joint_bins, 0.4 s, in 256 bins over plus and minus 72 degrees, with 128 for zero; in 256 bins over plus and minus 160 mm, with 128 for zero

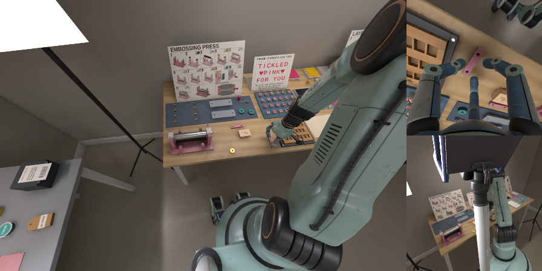R joints 31 28 124 11 21 -126, 319 -206 32, 0 0 -100, 8 100 0, 37, tips 0 -26 147, 23 13 147, -23 13 147. Torso joints 267. Base. Camera 37 201 694, 47 -7 -88, -14 -99 0

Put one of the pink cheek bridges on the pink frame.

127 133 127 130 124 125 67 128 128 128 128 128 128 128 128 128 128 128 128 128
